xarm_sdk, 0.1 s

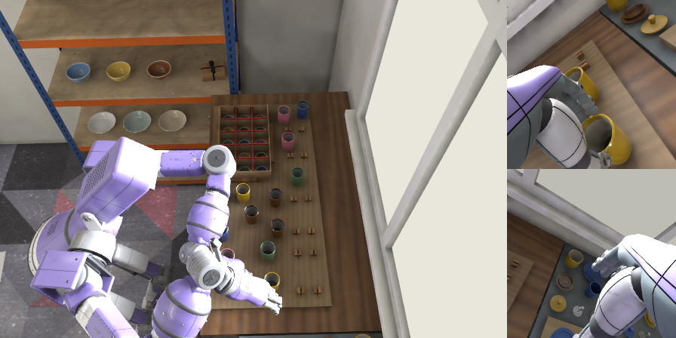R 555 -174 357, 0 0 -100, 100 0 0, 96, tips 15 -12 123, 21 106 124, 4 106 125, -13 107 122. L 464 -46 86, 0 0 -100, -99 -17 0, 48, tips 15 -15 124, 24 -78 125, 6 -78 126, -10 -41 65. Base. Camera 632 -547 1506, -10 55 -83, 99 15 -2
right.set_servo_cartesian([555.0, -173.9, 357.4, 180.0, -0.1, 90.0])
right.set_gripper_position(850)
right.move_thumb(14.9, -12.0, 123.1)
right.move_index(21.1, 105.6, 124.2)
right.move_middle(3.9, 106.3, 125.3)
right.move_ring(-12.6, 106.7, 121.6)
left.set_servo_cartesian([464.4, -45.7, 85.6, -179.9, -0.1, -80.4])
left.set_gripper_position(421)
left.move_thumb(15.1, -15.5, 124.3)
left.move_index(23.8, -78.0, 125.4)
left.move_middle(6.2, -78.1, 125.7)
left.move_ring(-9.8, -40.5, 65.5)
base.move(0.0, 0.0, 0.0)

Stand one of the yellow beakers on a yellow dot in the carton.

right.set_servo_cartesian([555.1, -174.1, 357.3, 180.0, -0.1, 90.0])
left.set_servo_cartesian([464.2, -45.7, 79.8, -179.9, -0.1, -80.4])
left.set_gripper_position(237)
left.move_thumb(16.6, -35.3, 120.3)
left.move_index(22.8, -69.4, 123.9)
left.move_middle(6.2, -69.4, 122.6)
left.move_ring(-9.8, -40.5, 63.0)
base.move(-0.1, 0.2, 0.0)
